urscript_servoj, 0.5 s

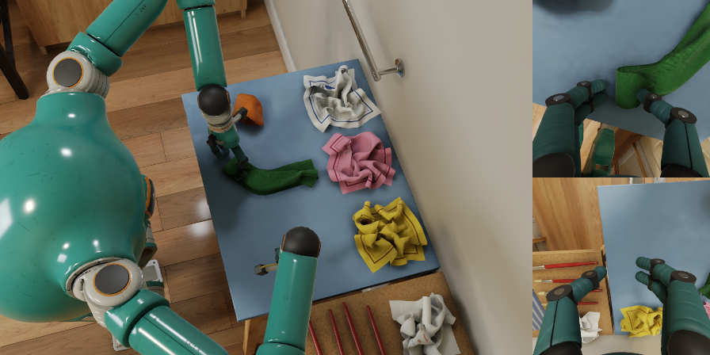R joints 113 84 -84 123 99 -80 -27, 429 -237 881, -1 0 -100, -1 100 0, 40, tips 0 -29 145, 12 28 147, -12 28 147. L joints 129 66 -119 135 -107 45 40, 385 122 791, 12 -19 -98, 50 -83 22, 42, tips 0 30 145, 12 -29 147, -12 -29 147. Torso joints 390. Base. Camera 228 -532 2180, 15 38 -91, 96 -27 5
servoj([1.9680, 1.4648, -1.4617, 2.1527, 1.7319, -1.3997, -0.4671]) # right
rq_move(174) # right
set_thumb([0.000, -0.029, 0.145]) # right
set_index([0.012, 0.028, 0.147]) # right
set_middle([-0.012, 0.028, 0.147]) # right
servoj([2.2532, 1.1516, -2.0765, 2.3591, -1.8686, 0.7861, 0.7059]) # left
rq_move(170) # left
set_thumb([0.000, 0.030, 0.145]) # left
set_index([0.012, -0.029, 0.147]) # left
set_middle([-0.012, -0.029, 0.147]) # left
set_torso([0.390])
set_base([0.000, 0.000, 0.0000])

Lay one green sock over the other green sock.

set_thumb([0.000, -0.030, 0.145]) # right
set_index([0.012, 0.029, 0.147]) # right
servoj([2.2477, 1.0889, -2.0645, 2.3088, -1.8150, 0.8036, 0.6937]) # left
